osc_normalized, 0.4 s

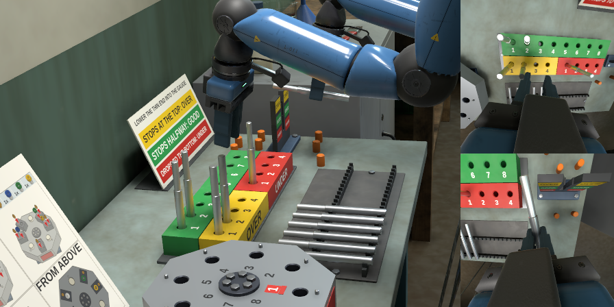R 408 -288 158, 20 7 -98, 9 -99 -5, 14. L 528 76 199, 17 -14 -97, -24 -97 10, 28. Base. Camera 219 1328 681, 22 -90 -37, -98 -21 -8

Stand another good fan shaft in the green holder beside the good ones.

[-0.027, 0.335, 0.011, 0.081, -0.329, 0.292, 1.00, -0.111, -0.419, 0.089, -0.297, 0.285, -0.158, 0.40, 0.000, 0.000, 0.000]
